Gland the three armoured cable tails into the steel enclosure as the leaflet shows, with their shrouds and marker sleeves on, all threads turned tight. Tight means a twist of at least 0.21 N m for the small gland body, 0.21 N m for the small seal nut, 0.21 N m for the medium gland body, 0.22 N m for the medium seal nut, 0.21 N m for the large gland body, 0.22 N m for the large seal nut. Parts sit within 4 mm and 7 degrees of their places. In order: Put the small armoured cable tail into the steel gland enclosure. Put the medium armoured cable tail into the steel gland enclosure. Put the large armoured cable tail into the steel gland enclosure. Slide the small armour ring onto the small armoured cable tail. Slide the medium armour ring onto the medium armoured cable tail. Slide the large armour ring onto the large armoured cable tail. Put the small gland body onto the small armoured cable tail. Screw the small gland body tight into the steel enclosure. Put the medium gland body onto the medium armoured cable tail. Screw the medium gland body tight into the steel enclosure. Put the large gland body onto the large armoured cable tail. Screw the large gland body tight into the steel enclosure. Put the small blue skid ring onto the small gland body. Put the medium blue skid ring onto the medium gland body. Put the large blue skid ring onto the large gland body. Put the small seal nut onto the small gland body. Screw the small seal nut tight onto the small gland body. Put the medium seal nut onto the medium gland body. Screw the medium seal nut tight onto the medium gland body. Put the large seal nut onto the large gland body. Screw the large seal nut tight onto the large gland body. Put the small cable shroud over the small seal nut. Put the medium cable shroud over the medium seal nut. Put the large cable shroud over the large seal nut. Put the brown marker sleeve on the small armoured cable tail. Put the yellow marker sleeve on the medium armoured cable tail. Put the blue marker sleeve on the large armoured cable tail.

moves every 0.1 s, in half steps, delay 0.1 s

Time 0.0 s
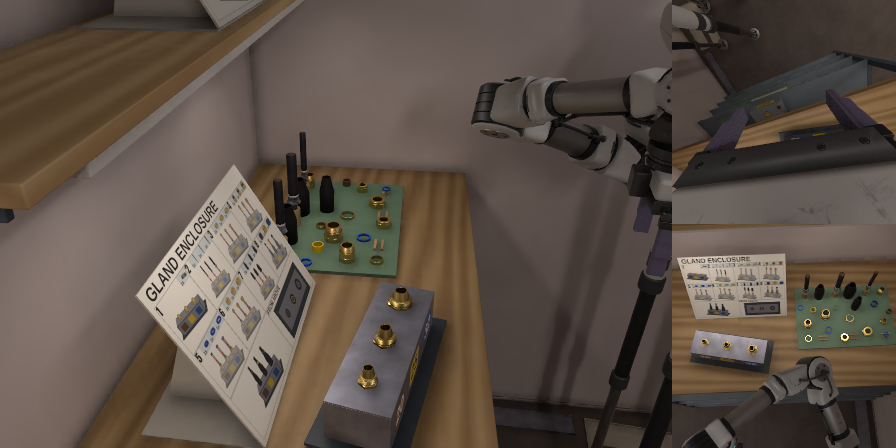C530 R609614426500600500473500404110e573587501

hold
B500503501
B502511504
B503521507
B504528509
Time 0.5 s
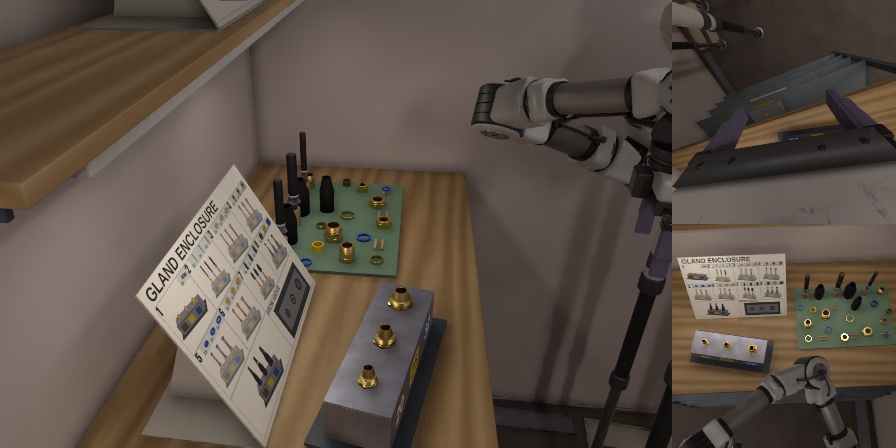C530 R609613423499600500473499404110e572587499

B504530510
B504527509
B503520507
B502510503
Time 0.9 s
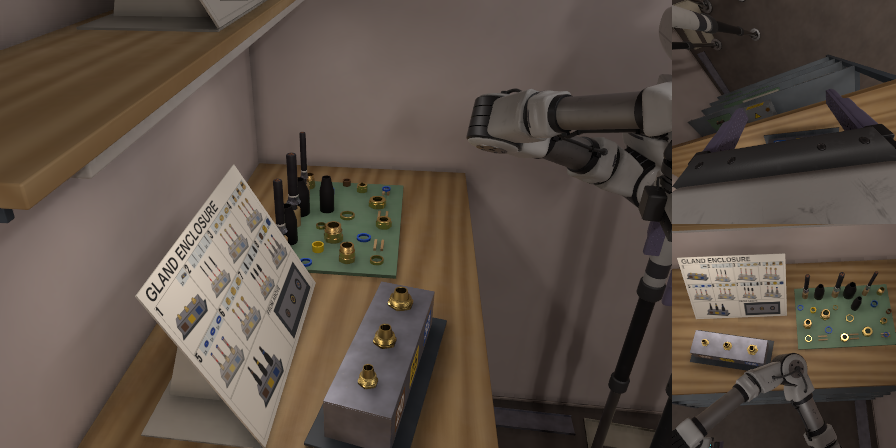C530 R606614409500600500476500403110e567587484

hold
hold
hold
hold
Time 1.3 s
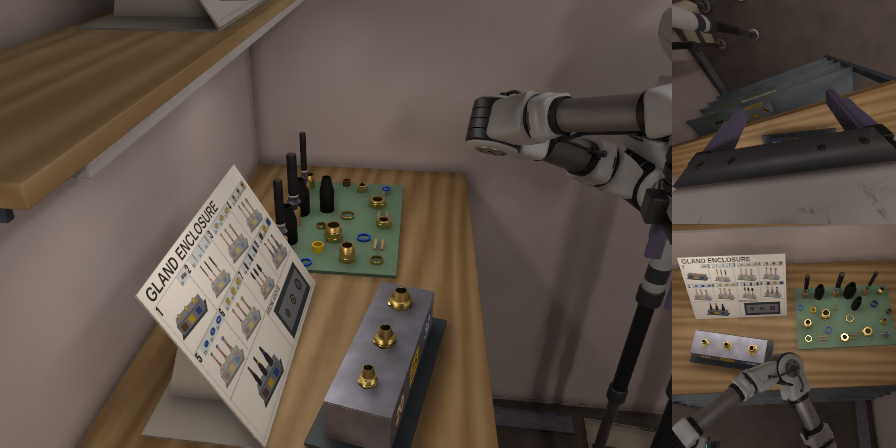C530 R606614408500600500476500403110e566587481

hold
hold
hold
R498500500500502500500
R490502502498506500500
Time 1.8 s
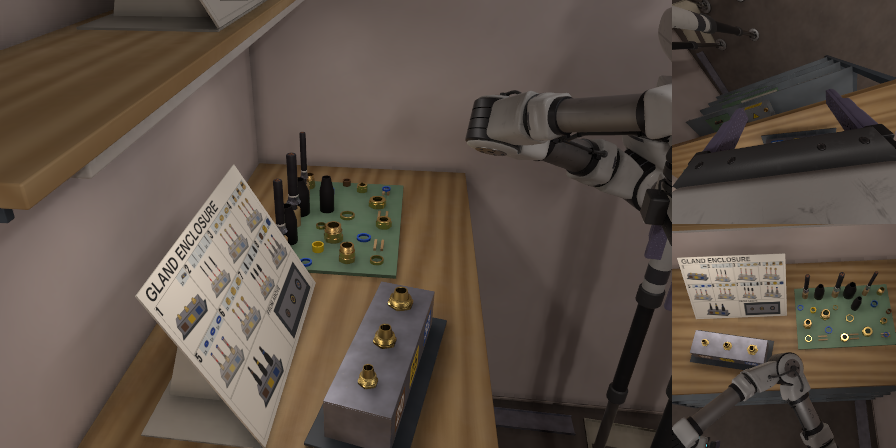C530 R606614407500600500476500403110e566587481

R480502504498510500500
R468504504496518501500
R456506506494524499500
R445506512492530499500
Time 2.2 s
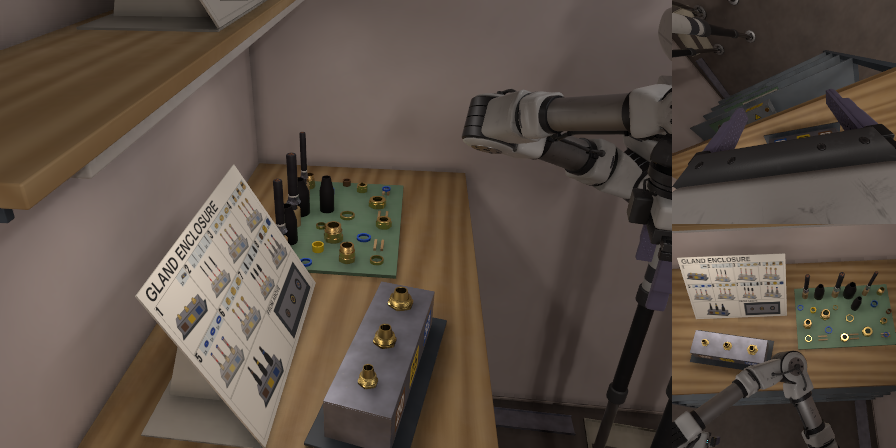C530 R600614408499600498466497406110e565587484

R434506516492538499500e492500556
R423508522490544502500e494498568
R412508528488548502500e497498574
R403510536488552500500e499502582
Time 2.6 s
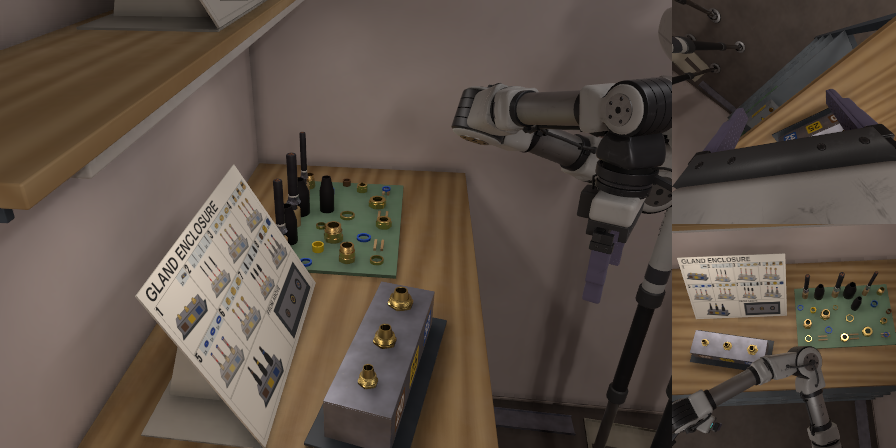C530 R585616412497600491441491420110e563588496

R395510546486558501500
R389510559486562503500
R385508572484564503500e516504599
R381506583482566503500e525502605
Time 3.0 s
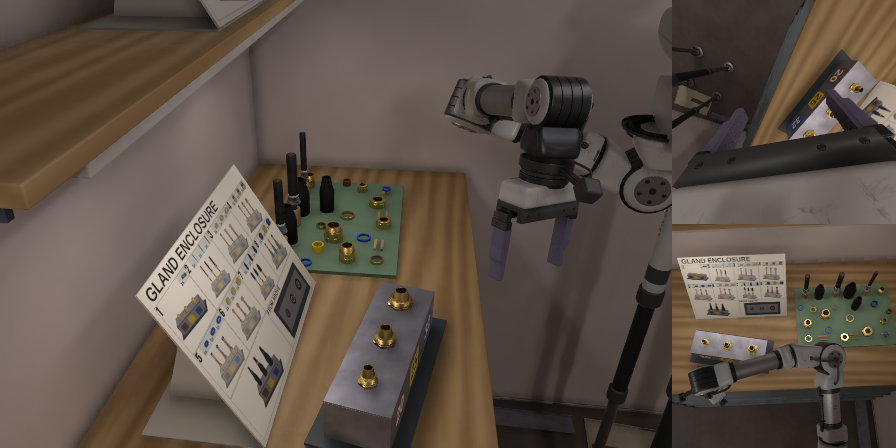C530 R563618422491598483412484454110e563589514

R381506595483568505500e534502606
R386508608483570505500e540506605
R390506622481572506500e550504605
R397504635481572508500e558504603
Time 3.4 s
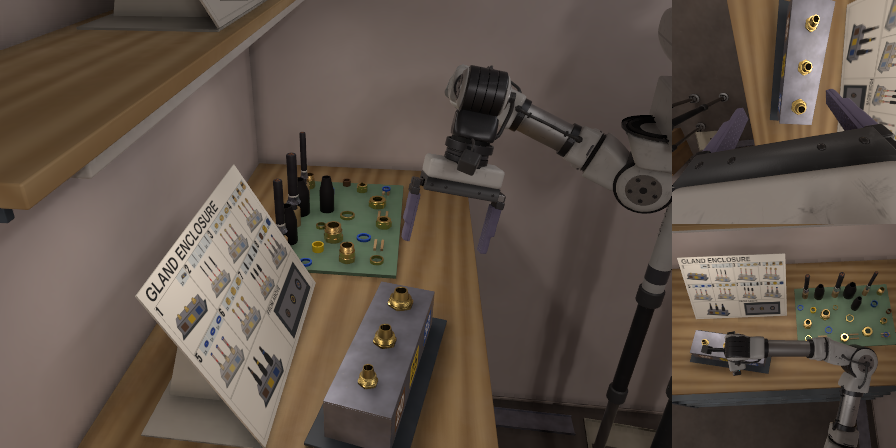C530 R537620443478595478402479506110e570590537

R405504646481570508500e565504598
R416502652479568508500e572504593
R427502658479566510500e579502585
R442500661482564511500e582504579
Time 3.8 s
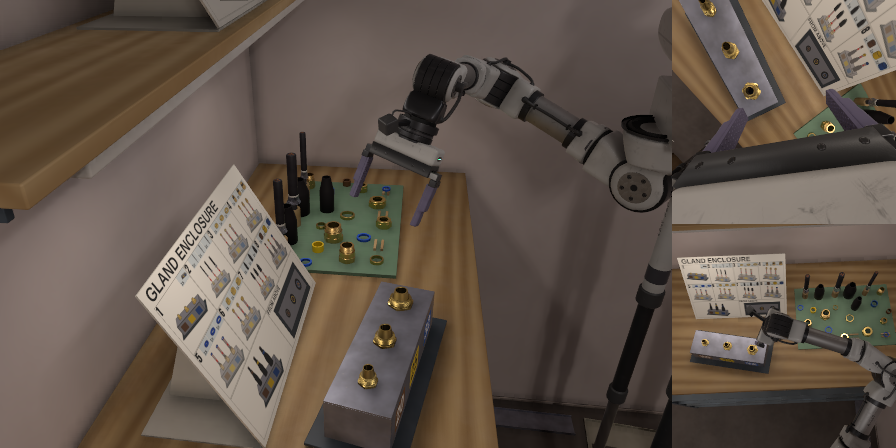C530 R517620475462590479421480557110e583591558

R455500663484562511500e584506570
R467500661484558511500e585506562
R478498657484556511500e585504553
R489496648484552511500e584502546
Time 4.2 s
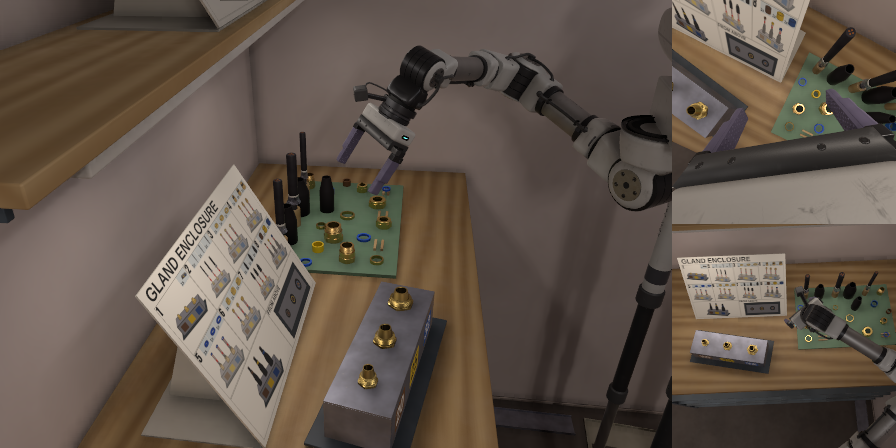C530 R508620509447584488456485588110e601592574

R499498638486546511500e580500536
R505498629488542510500e575504531
R511498614490538510500e567504524
R514498599492532510500e558502518
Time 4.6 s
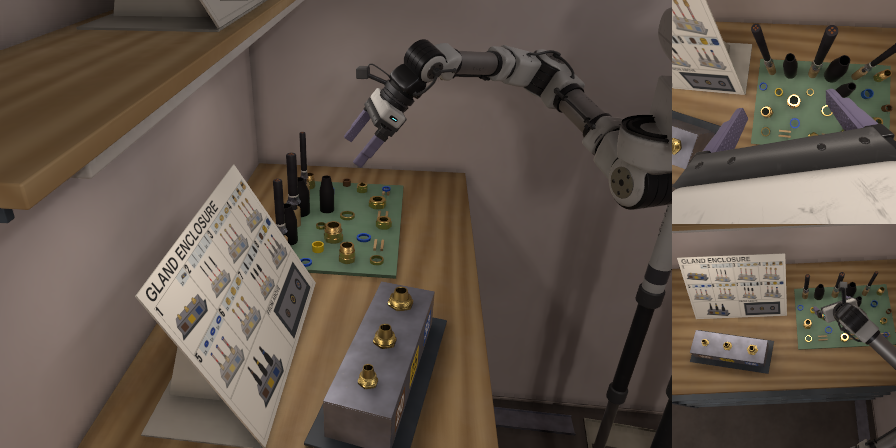C530 R508620538438579499489493599110e618593583

R516498585493526507500e551500513
R515498570493522507500e545500510
R512498553495518505500
R508498535497512505500
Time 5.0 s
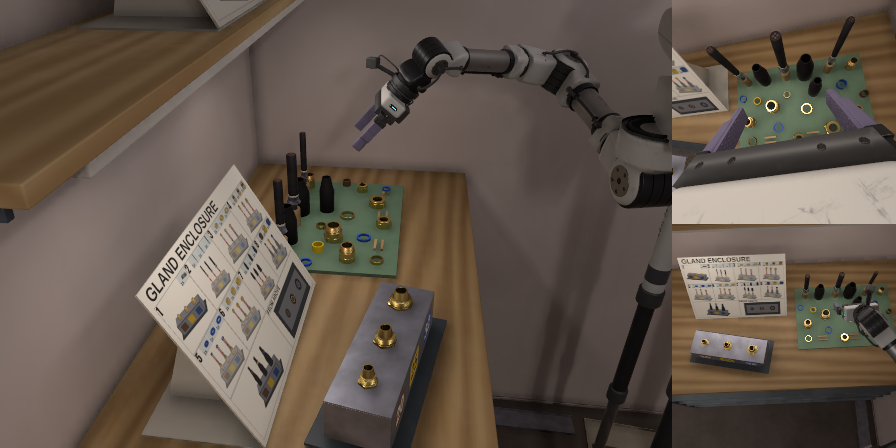C530 R511619556434575506508499600110e629593586

R504500520
R501500508500502500500
hold
hold
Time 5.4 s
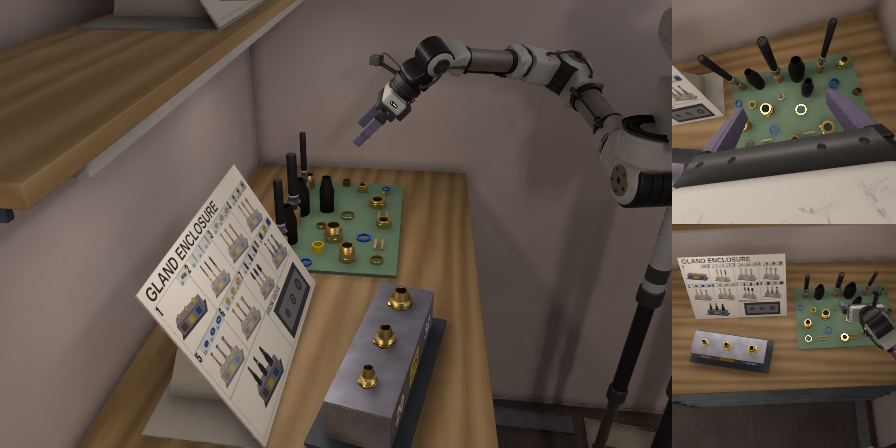C530 R512619559434574508512500599110e632594587

hold
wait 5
R489508516500502500500
R474518533502506498500
R458530550501512494500
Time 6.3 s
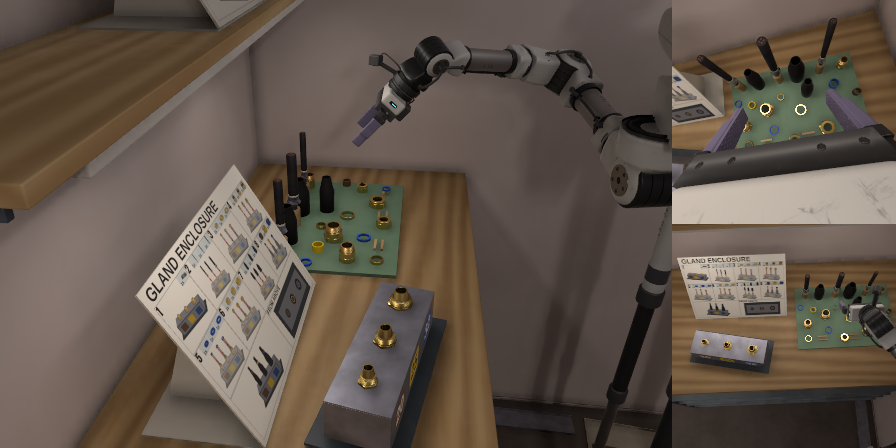C530 R511619560434574508513500599110e632594587

R448534558499518492460
R445538565499524492460
R445540565499526492460
R444540563499524492500
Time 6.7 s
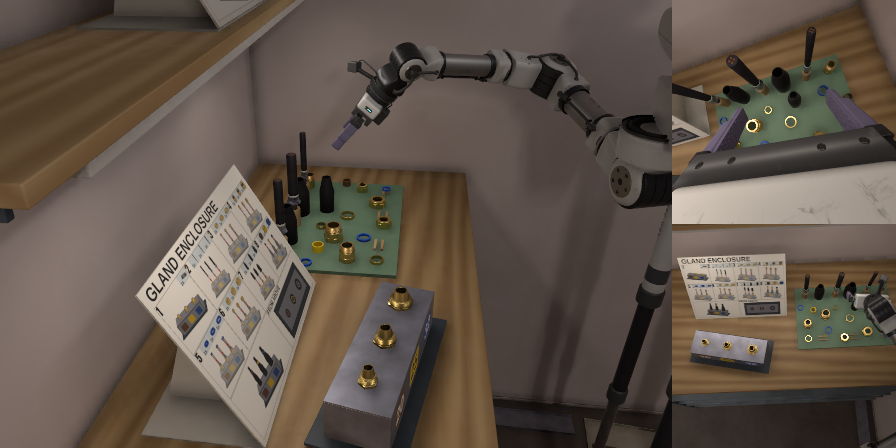C530 R500627572439578516525500597109e621595585

R446540561499522492460
R458534550499516494460
R470524538500508498460
R486512521500504500460
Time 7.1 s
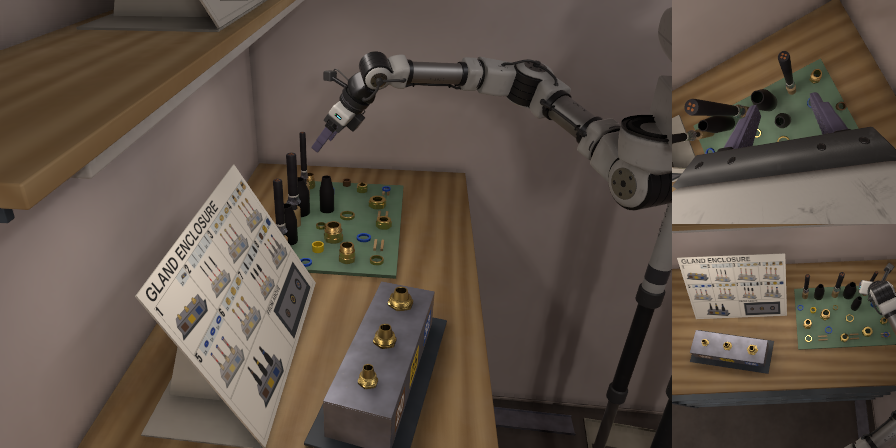C530 R489635584447582523539500592070e608598581

R495504507500502500469
hold
hold
hold
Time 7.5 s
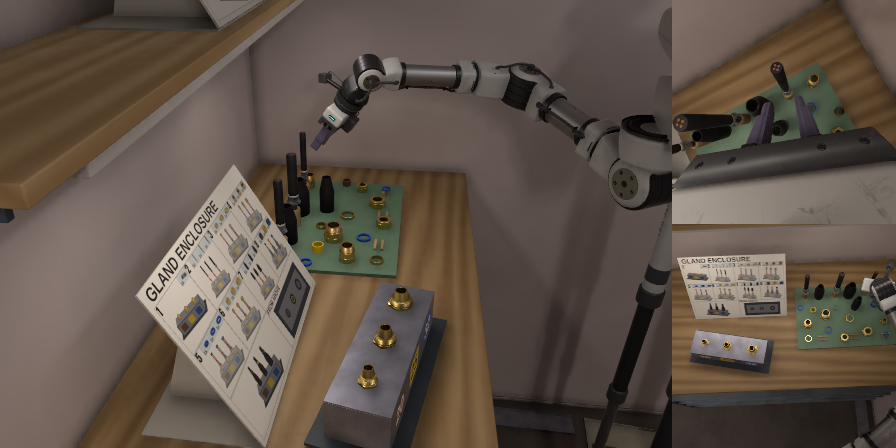C530 R487637587448582524541500591030e606600580

hold
hold
R489514506
R476528511
R466534514498500500500
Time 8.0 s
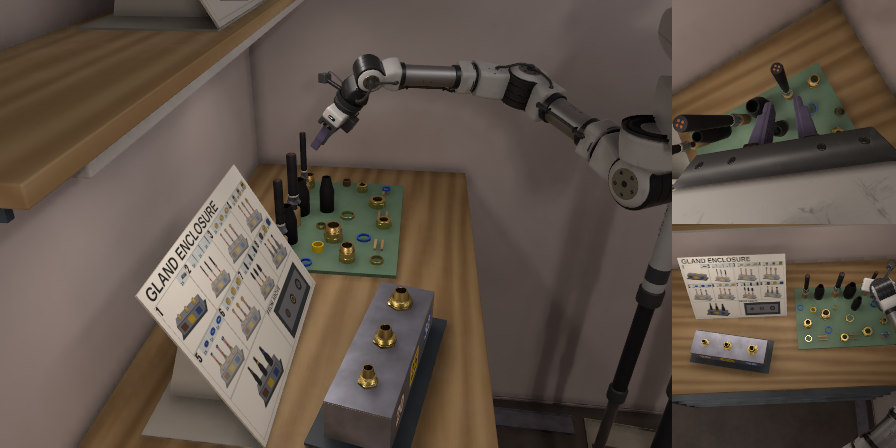C530 R486637587448582524541500591026e606600580

R466532516
R468530516
R470524514
R476516513
